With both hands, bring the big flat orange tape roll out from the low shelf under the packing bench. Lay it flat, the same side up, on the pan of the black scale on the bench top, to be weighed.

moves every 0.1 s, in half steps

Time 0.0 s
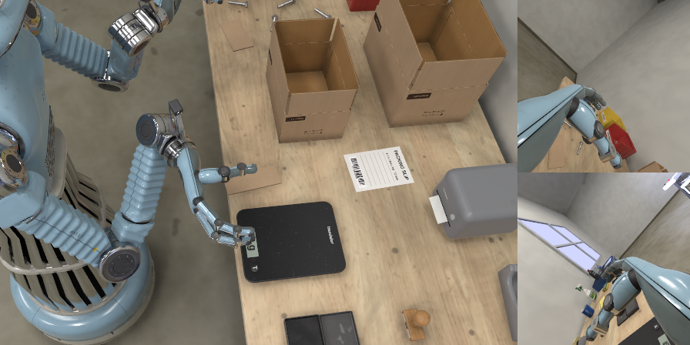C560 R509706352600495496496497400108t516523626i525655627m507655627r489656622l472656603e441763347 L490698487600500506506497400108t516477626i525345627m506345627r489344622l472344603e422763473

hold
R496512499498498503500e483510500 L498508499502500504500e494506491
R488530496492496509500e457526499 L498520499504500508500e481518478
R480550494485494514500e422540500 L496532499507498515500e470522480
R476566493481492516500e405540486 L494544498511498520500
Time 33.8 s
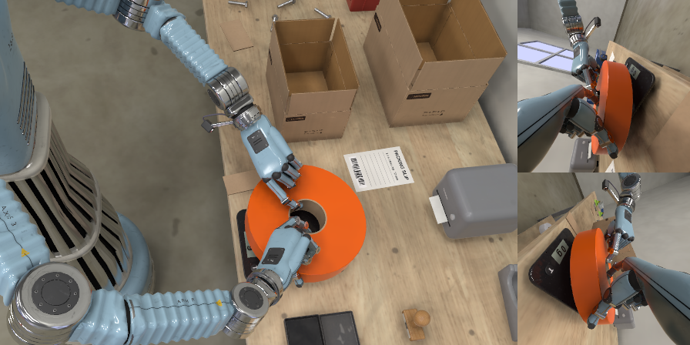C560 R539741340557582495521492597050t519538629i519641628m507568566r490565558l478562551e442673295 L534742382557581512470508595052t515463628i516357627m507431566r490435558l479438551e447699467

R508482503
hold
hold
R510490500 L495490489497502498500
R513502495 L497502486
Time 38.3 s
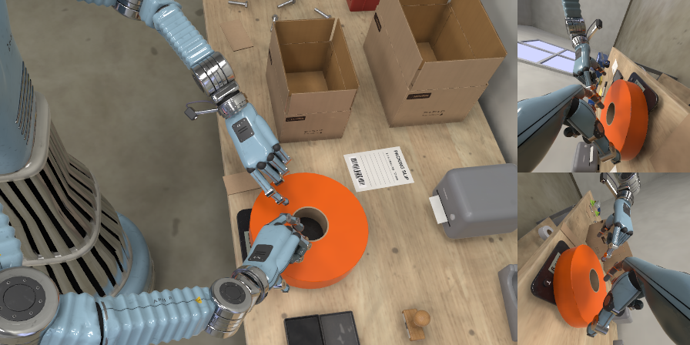C560 R529732336553585492526492596066t516527626i516651627m507569581r491563572l480561563e433663288 L522732381553584510470508595066t516472627i517349628m507431581r491437572l479439562e446698474

R409472481 L409472515
R418476485 L418476514
R431480487 L430480513
R449484489 L448486508
R466490493 L465492505
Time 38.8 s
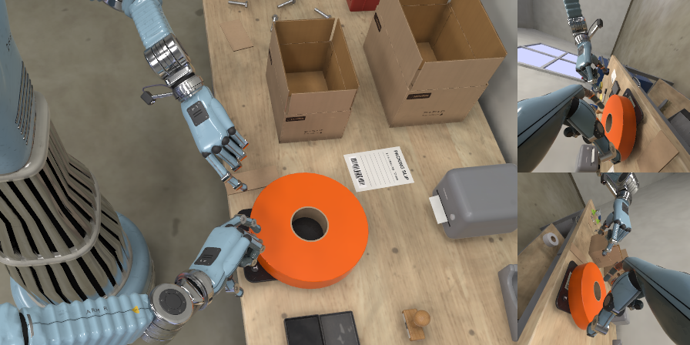C560 R508726332553584493526492596066t516527626i516651627m507569581r491563572l480561563e416651281 L501725384553584509470508595066t516472627i517349628m507431581r491437572l479439562e438702483

R485496497 L482496502
hold
hold
hold
hold
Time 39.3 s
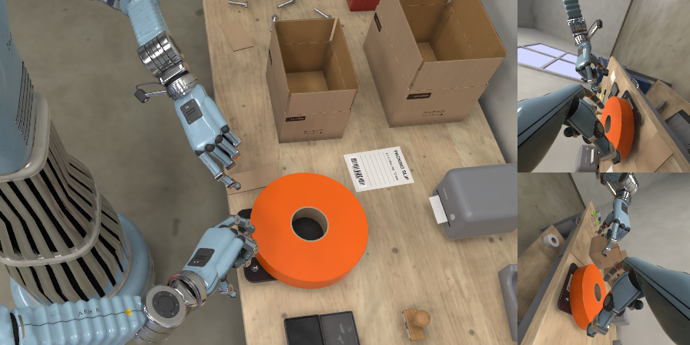C560 R507725331553585493525492596066t516527626i516651627m507569581r491563572l480561563e415650281 L499725385553584510470508595066t516472627i517349628m507431581r491437572l479439562e438703484

hold
hold
hold
hold
hold
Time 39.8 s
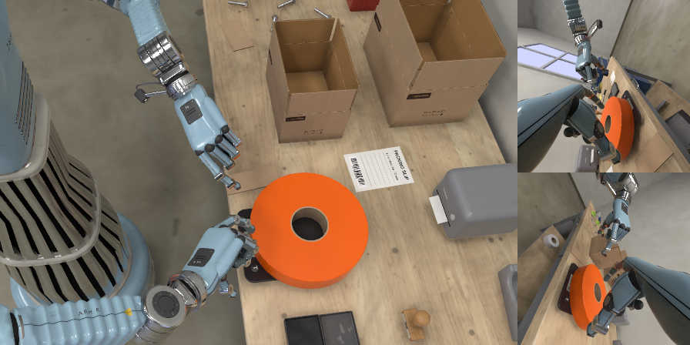C560 R507725331553585493525492596066t516527626i516651627m507569581r491563572l480561563e415650281 L499725385553584510470508595066t516472627i517349628m507431581r491437572l479439562e438703484

hold
hold
hold
hold
hold
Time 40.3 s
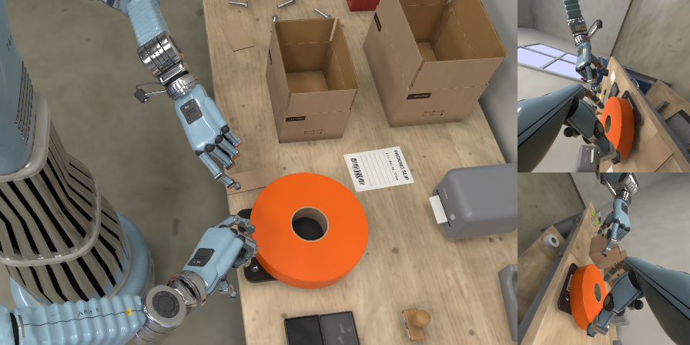C560 R507725331553585493525492596066t516527626i516651627m507569581r491563572l480561563e415650281 L499725385553584510470508595066t516472627i517349628m507431581r491437572l479439562e438703484

done
